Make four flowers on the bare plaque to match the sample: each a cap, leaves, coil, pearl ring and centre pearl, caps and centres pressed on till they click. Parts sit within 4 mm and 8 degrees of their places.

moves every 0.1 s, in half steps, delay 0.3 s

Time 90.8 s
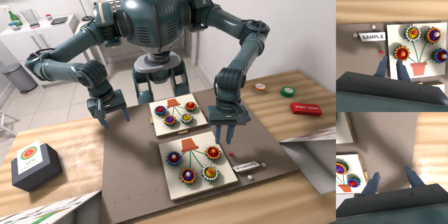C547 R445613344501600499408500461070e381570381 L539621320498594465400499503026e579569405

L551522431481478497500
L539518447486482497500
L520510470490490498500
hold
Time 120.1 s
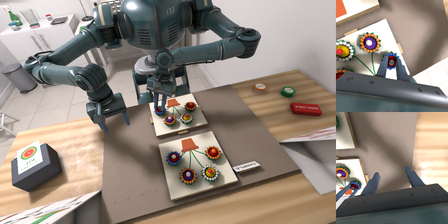C547 R447613339501600499408500461070e382571377 L481625371481595476409492541023e567571395

L503498507523500482500
L501498502521500483500
hold
L500500500503500497500
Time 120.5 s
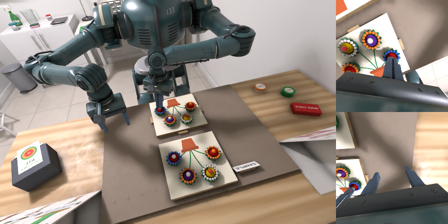C547 R447613339501600499408500461070e382571377 L482622373493599492409497542000e561567392

hold
hold
L500512500
L502524499501500502500
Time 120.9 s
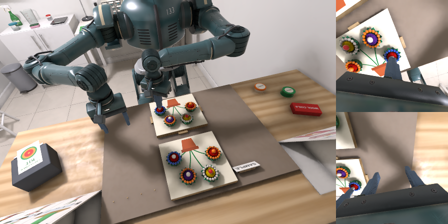C547 R447613339501600499408500461070e382571377 L482622373500600500409500542000e556566391

L502528499
L501536502
L501538502
L503534501
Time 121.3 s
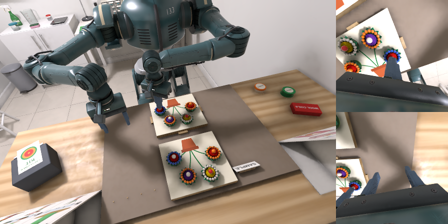C547 R447612339501600499408500461070e382571377 L482623373499600499409499542000e556567391

L503510501
L507482501504498498540
L534456499502492499540
L566440498498484501540
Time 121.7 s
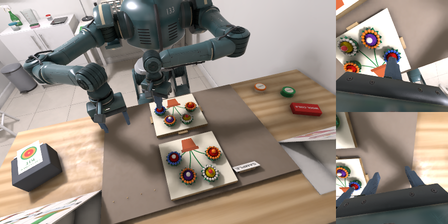C547 R447613339501600499408500461070e382571377 L482623373499600499409499542000e556567391

L592454498500482500540
L602470496500482500540
L605480497500480500540
L607486496500480500540
